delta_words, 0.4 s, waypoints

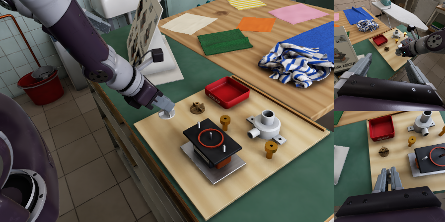R -57 412 507, 51 81 30, 51 0 -86, 14. L -215 246 605, 82 56 -14, -23 8 -97, 94. Base. Camera 1393, -9 65 76, 99 14 0

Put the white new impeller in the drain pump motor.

R right 70 up 40 near 70 cw 14 close 14 L right 1 tipaway 0 B500500500
